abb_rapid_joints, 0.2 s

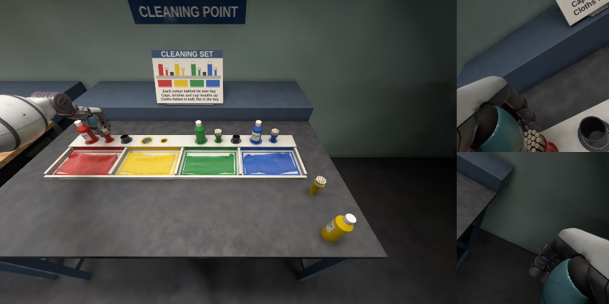R joints 135 118 -100 110 81 -64 4, 423 -746 259, 0 0 -100, 98 -20 0, 56, tips 22 20 153, 30 96 155, 6 96 154. L joints 97 60 -81 58 82 -44 6, 875 649 104, 0 0 -100, -99 -10 0, 29, tips 21 -32 153, 30 -81 154, 6 -81 154. Torso joints 473. Base. Head 0 46. Camera 200 0 636, 70 0 -72, 0 -100 0
T_ROB_R: MoveAbsJ [134.6,118.5,-100.4,110.2,81.2,-64.0,3.8], vmax, fine, tool0;
T_ROB_R: g_MoveTo 55.8;
T_ROB_R: Set_thumb [21.8,19.8,153.1];
T_ROB_R: Set_index [29.8,96.0,154.6];
T_ROB_R: Set_middle [5.7,95.9,154.0];
T_ROB_L: MoveAbsJ [96.5,59.5,-80.9,57.8,82.2,-43.8,5.7], vmax, fine, tool0;
T_ROB_L: g_MoveTo 28.6;
T_ROB_L: Set_thumb [21.4,-32.1,152.9];
T_ROB_L: Set_index [30.2,-80.8,154.2];
T_ROB_L: Set_middle [6.3,-81.5,153.8];
Set_torso [473.3];
Set_base [0.0,0.0,0.0];
Set_head [0.0,45.8];

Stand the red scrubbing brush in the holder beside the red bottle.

T_ROB_R: g_MoveTo 55.5;
T_ROB_R: Set_thumb [21.8,20.1,153.1];
T_ROB_R: Set_index [30.0,95.5,154.6];
T_ROB_L: MoveAbsJ [96.5,59.5,-80.9,57.8,82.3,-43.7,5.6], vmax, fine, tool0;
T_ROB_L: g_MoveTo 30.3;
T_ROB_L: Set_thumb [21.4,-31.0,153.0];
T_ROB_L: Set_index [30.3,-81.9,154.2];
T_ROB_L: Set_middle [6.3,-82.6,153.9];
Set_base [-0.1,0.1,0.0];
Set_head [0.1,45.8];
